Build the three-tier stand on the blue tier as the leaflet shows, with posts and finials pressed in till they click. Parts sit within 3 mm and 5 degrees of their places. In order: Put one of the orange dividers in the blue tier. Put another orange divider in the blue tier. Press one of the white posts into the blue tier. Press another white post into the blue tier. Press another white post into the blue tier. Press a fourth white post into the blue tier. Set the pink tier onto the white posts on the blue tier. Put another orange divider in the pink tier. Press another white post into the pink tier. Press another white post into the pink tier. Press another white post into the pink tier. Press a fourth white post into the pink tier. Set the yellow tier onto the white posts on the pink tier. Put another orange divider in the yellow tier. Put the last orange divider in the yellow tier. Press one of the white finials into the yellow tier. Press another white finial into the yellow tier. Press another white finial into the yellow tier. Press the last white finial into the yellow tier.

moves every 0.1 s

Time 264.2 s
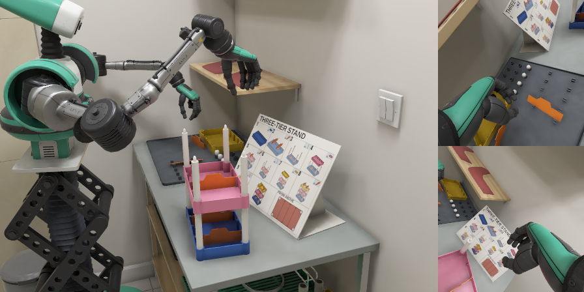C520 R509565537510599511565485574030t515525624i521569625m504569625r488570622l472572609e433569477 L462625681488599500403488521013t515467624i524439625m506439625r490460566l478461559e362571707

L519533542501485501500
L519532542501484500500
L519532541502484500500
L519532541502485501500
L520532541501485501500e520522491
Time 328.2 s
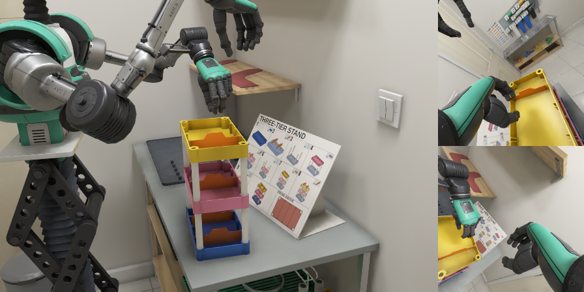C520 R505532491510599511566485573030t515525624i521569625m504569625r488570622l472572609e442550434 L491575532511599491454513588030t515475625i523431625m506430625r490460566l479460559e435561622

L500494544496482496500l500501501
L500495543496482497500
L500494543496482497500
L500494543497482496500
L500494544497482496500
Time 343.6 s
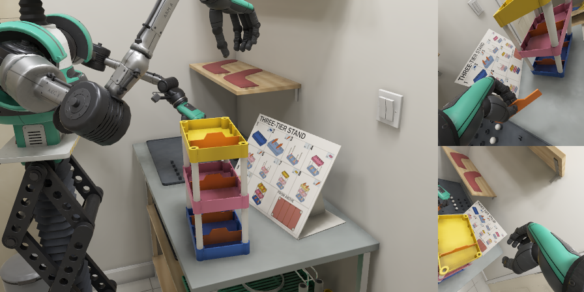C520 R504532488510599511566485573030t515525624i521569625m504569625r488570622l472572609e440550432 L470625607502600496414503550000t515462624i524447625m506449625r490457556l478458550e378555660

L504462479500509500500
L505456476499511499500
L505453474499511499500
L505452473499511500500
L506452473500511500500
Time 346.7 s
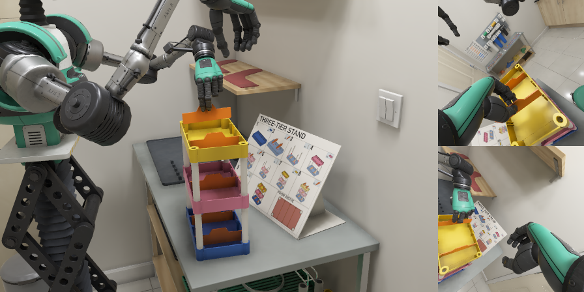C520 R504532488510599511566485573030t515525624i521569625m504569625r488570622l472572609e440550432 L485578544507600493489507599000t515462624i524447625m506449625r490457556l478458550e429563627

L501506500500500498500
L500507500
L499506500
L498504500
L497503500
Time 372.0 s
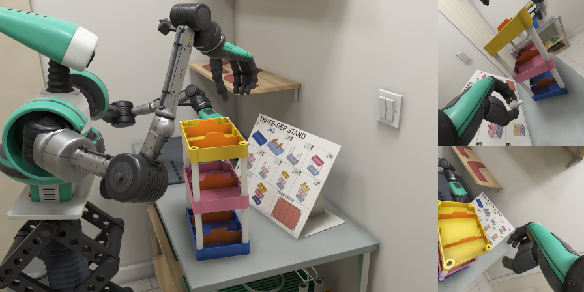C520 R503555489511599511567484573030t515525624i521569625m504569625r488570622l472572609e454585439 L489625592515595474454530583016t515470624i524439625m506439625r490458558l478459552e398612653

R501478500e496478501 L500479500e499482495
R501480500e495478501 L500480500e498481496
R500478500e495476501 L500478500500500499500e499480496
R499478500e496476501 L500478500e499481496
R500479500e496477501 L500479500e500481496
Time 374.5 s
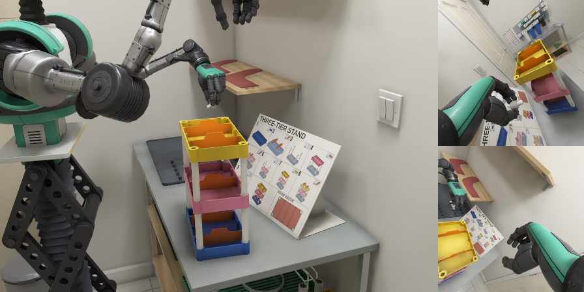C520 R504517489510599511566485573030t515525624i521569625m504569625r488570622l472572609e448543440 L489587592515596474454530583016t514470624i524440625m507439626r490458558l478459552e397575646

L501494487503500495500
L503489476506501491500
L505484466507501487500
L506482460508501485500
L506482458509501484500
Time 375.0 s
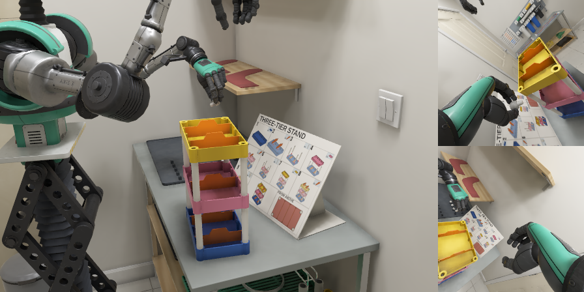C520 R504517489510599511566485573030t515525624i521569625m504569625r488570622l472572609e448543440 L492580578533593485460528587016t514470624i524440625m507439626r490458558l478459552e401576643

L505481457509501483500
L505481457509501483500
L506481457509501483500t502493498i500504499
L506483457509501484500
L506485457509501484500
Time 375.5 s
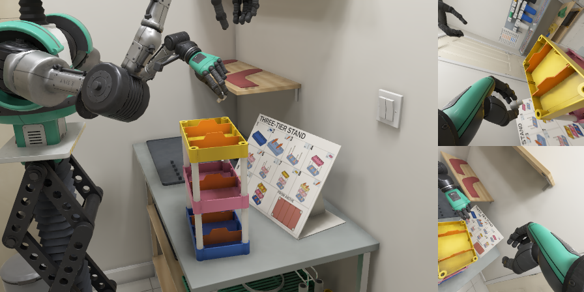C520 R504517489510599511566485573030t515525624i521569625m504569625r488570622l472572609e448543440 L496571556558581499470523593016t515470624i524439626m507439626r490458558l478459552e412576635

L506489458509501483500
L505497458509501483500
L505505458509501483500
L506511458509501483500
L506515458509501483500
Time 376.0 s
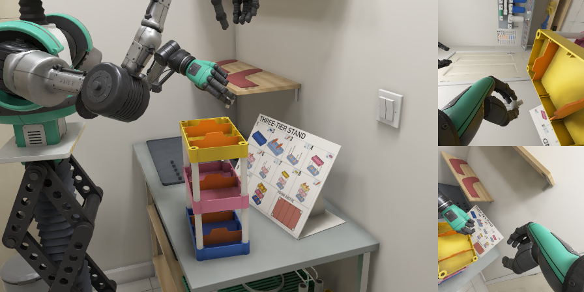C520 R504517489510599511566485573030t515525624i521569625m504569625r488570622l472572609e448543440 L500571535579560509477515596016t515470624i524439626m507439626r490458558l478459552e421579622

L506517458509501484500
L507517458509501484500
L507517458509501483500
L506518459509501483500
L506518460509501484500
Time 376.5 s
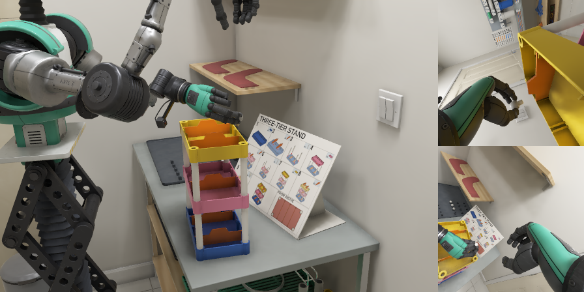C520 R504517489510599511566485573030t515525624i521569625m504569625r488570622l472572609e448543440 L504578514593533516482505598016t515470624i524439626m507439626r490458558l478459552e424585605

L506516463508501486500
L505513472506501489500
L503509482504501492500
L501506492
L501502499501500499500
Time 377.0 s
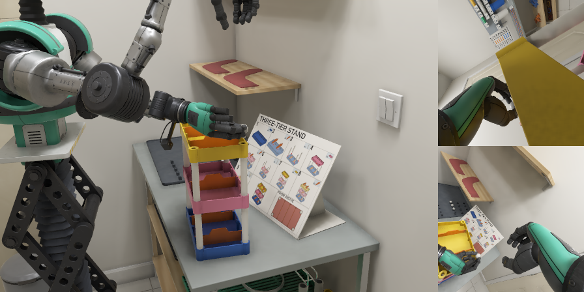C520 R504517489510599511566485573030t515525624i521569625m504569625r488570622l472572609e448543440 L506582503597517517483500599016t515470624i524439626m507439626r490458558l478459552e424588594

L500500501
hold
hold
hold
R500507497501498500500e494503492 L500500500
R501517493501495499500e487509484
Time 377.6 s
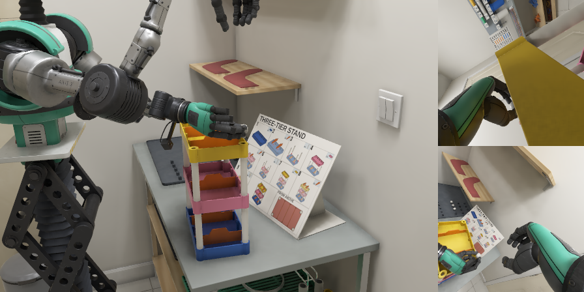C520 R504519488510599512565484574030t515525624i521569625m504569625r488570622l472572609e448543439 L507582503597517517483500599016t515470624i524439626m507439626r490458558l478459552e424587594

R502531486503490499500e481520480
R502543482504487498500
R503550480504486498500
R503553481503487498500
R502555486503490499500
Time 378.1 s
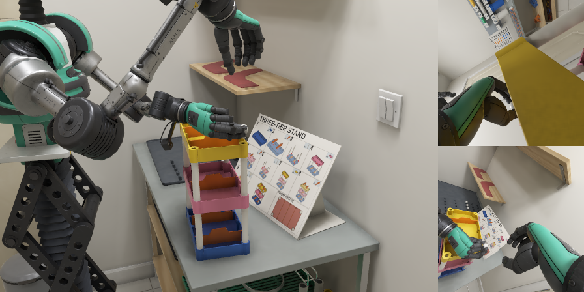C520 R505539480510598519549479585030t515525624i521569625m504569625r488570622l472572609e437557430 L507582503597517517483500599016t515470624i524439626m507439626r490458558l478459552e424587594

R501556490502492499500
R501557493501494499500
R501557493501495500500e480528500
R501558494501496500500e482528504
R501558494501496500500
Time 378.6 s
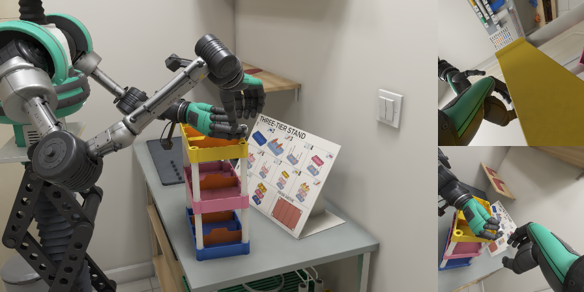C520 R505572476509597523538475589030t515525624i521569625m504569625r488570622l472572609e426571429 L507582503597517517483500599016t515470624i524439626m507439626r490458558l478459552e424587594

R502557494501496499500
R501558494501495499500
R501558494501495499500
R501557494501495499500
R501557494501496500500
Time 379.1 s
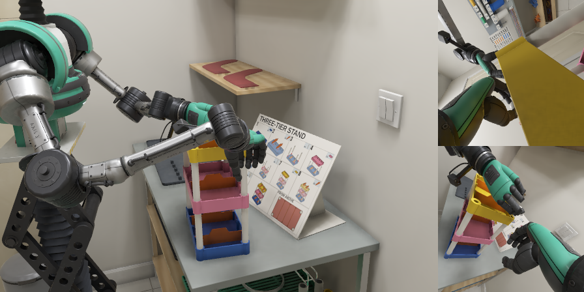C520 R506601473508596527529472591030t515525624i521569625m504569625r488570622l472572609e419581432 L507582503597517517483500599016t515470624i524439626m507439626r490458558l478459552e424587594

R501557494501496500500
R501556494501496499500
R501553495501496499500
R500541496500497499500
R500527498500498499500
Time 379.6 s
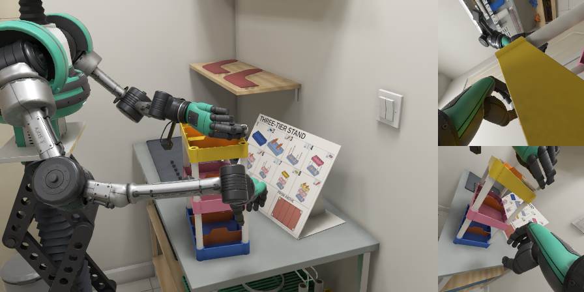C520 R506626470507595529524470593030t515525624i521569625m504569625r488570622l472572609e418586437 L507582503597517517483500599016t515470624i524439626m507439626r490458558l478459552e424587594

R500512499
hold
R500499500499500500500
hold
hold
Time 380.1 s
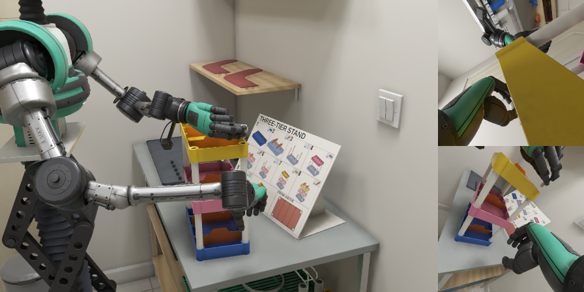C520 R506629470507596528523471593030t515525624i521569625m504569625r488570622l472572609e419587438 L507582503597517517483500599016t515470624i524439626m507439626r490458558l478459552e424587594

L500501500
R500500500 L500503499501500500500
L499505499502500499500
L499505499
L499506500
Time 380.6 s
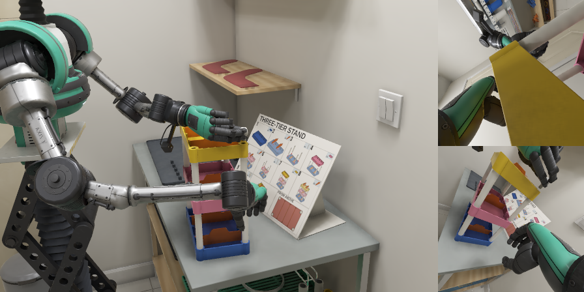C520 R506629470507596528523471593030t515525624i521569625m504569625r488570622l472572609e419587438 L506584503597516517483498599016t515470624i524439626m507439626r490458558l478459552e423588594

L500506500
L500506500
L500505500
hold
hold
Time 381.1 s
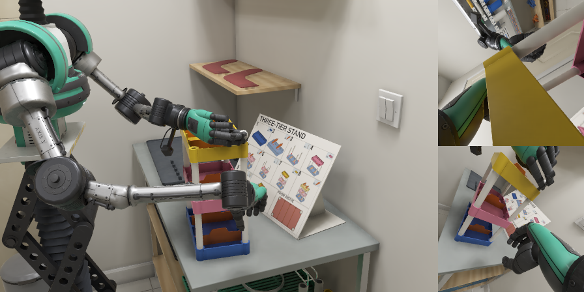C520 R506629470507596528523471593030t515525624i521569625m504569625r488570622l472572609e419587438 L506586502597516517483498599015t515470624i524440626m507439626r490458558l478459552e422589594

Lt502495499m499503498
hold
hold
L500503501t501497499i499502499m500501500
L500504500t500499500i500499500m501500501
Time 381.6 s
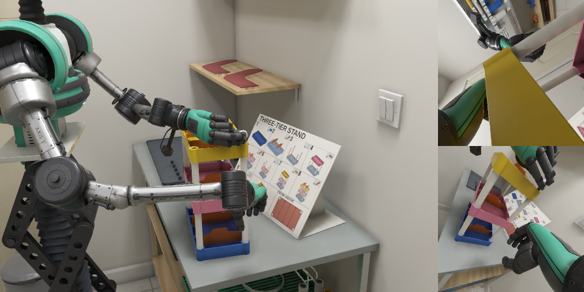C520 R506629470507596528523471593030t515525624i521569625m504569625r488570622l472572609e419587438 L506587502597516517483498599016t514470624i524440625m506439625r490458558l478459552e422589594

L500504500t500501500m501499501
Lt500502500i500498500m500498500
Lt500502500i500497500m500498499
Lt500503500i500496500m500497500
Lt500508500i500490500m500491500r500500502l501501502
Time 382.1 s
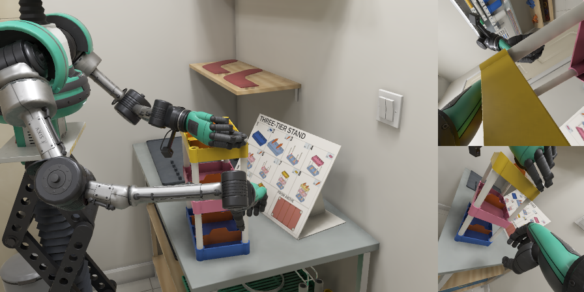C520 R506629470507596528523471593030t515525624i521569625m504569625r488570622l472572609e419587438 L506588502597516517483498599023t515473624i524436625m506435626r490458558l478459552e422589594

Lt500506500r500500504l500501504
Lr500501503l500501503
L500499500r500500502
Lr500500502l501500502
L500499500r500500502
Lr500500502
Lr500500502l500500502
L498499500
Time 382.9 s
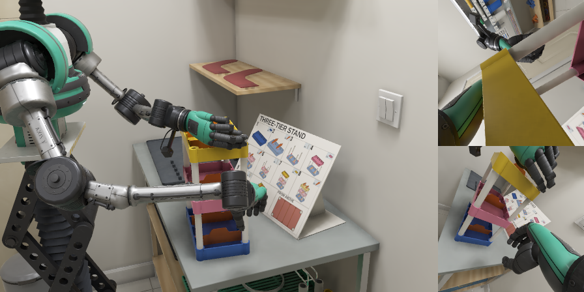C520 R506629470507596528523471593030t515525624i521569625m504569625r488570622l472572609e419587438 L506587502597516517483498599036t514479624i524428625m506428626r490458563l479461558e422589594

L495499499
L489498498500500501500r500501501
L483496497500500502500l501500501
L480492497498499506500r500501501
L481488497496497511500
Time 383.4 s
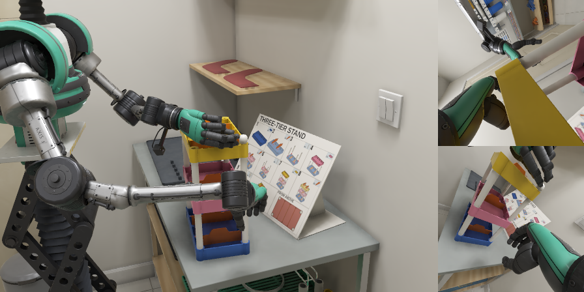C520 R506629470507596528523471593030t515525624i521569625m504569625r488570622l472572609e419587438 L500586501596520517483498598036t514479624i524428625m506428626r490459566l479461560e421590593

L484484497495496515500
L488484498495496517500
L490483498495496518500e509491486
L490483498494496519500e516483490
L491482498494496519500e522476494
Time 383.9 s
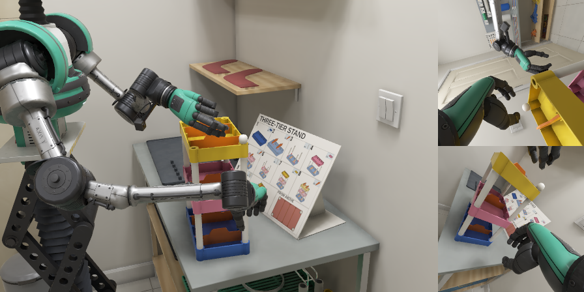C520 R506629470507596528523471593030t515525624i521569625m504569625r488570622l472572609e419587438 L493579500585549520476502597036t515479624i524428625m506428626r490460566l479461560e425586588

L492483499494496519500e523473497
L497487500494496519500e522472498
L505492501494495519500e520472501
L513496501494495519500e518472502
L517499502494496519500e516472503
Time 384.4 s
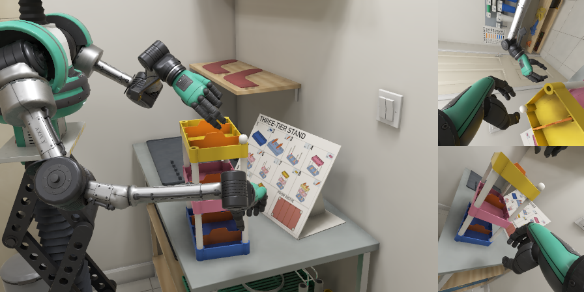C520 R506629470507596528523471593030t515525624i521569625m504569625r488570622l472572609e419587438 L493575500562576520467502594036t515479624i524428625m506428626r490460566l479461560e436572587

L519500502493496519500e514472504
L520501503493496519500e513472504
L520501503494496518500e511474501
L520502504494496518500e508478498
L516501502494497515500e506481496
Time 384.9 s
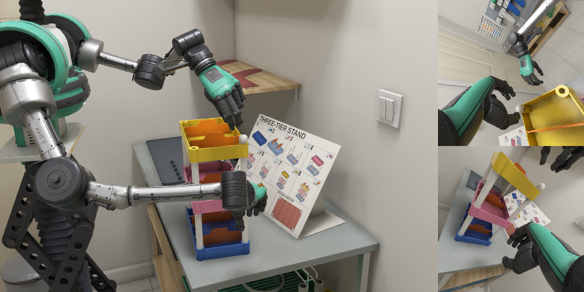C520 R506629470507596528523471593030t515525624i521569625m504569625r488570622l472572609e419587438 L502576502533593514460500592036t515479624i524428625m506428626r490460566l479461560e442559587

L511501502496498511500e504486497
L506500501498499506500e502492498
L503500501e501497500
hold
hold
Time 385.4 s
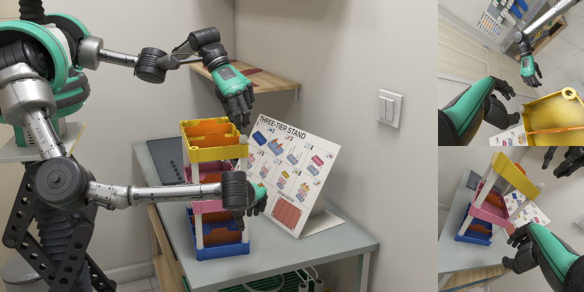C520 R506629470507596528523471593030t515525624i521569625m504569625r488570622l472572609e419587438 L505577502522597511458499591036t515479624i524428625m506428626r490460566l479461560e443554587

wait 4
L500501500
hold
hold
hold
L502502502500499500500
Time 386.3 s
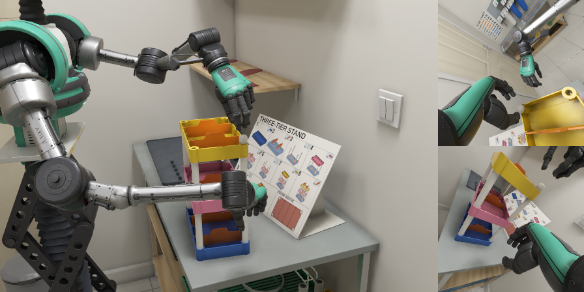C520 R506629470507596528523471593030t515525624i521569625m504569625r488570622l472572609e419587438 L505577502522597511458499591036t515479624i524428625m506428626r490460566l479461560e443554587

L503505503e501497504
L505510504499499500500e502495507
L506513504e502494508
L505516503e501496507
L504517502e500500504
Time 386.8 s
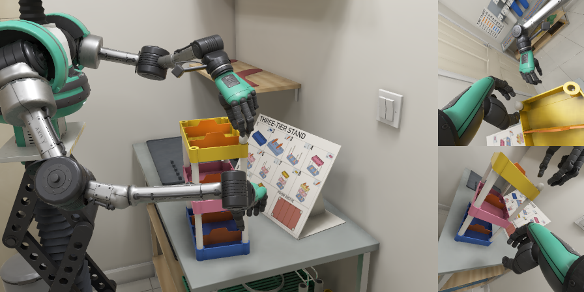C520 R506629470507596528523471593030t515525624i521569625m504569625r488570622l472572609e419587438 L508582504522597511457500590036t515479624i524428625m506428626r490460566l479461560e443553590

L503514501
L502510501
hold
hold
hold
hold
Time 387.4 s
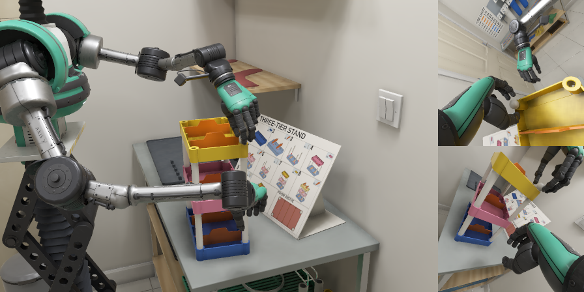C520 R506629470507596528523471593030t515525624i521569625m504569625r488570622l472572609e419587438 L509587504522597510457500590036t515479624i524428625m506428626r490460566l479461560e443554590

L500500500
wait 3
Lt500495500i500505500m500506500
hold
Li500505500m500506500
Lt500496500i500505500m500506500
Li500505500m500506500
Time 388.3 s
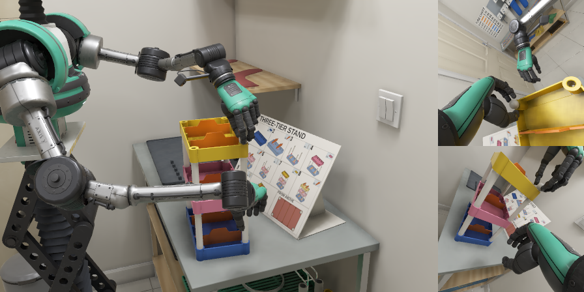C520 R506629470507596528523471593030t515525624i521569625m504569625r488570622l472572609e419587438 L509587504522597510457500590025t515474624i524433625m506434626r490460566l479461560e443554590

Lt500496500i500505500m500506500
Lt500496500i500506500m500500499
Lt500496500i500506500
Lt500499500i499501500m500503499
Lt501496499i499502499m500507499r500500499l500500499
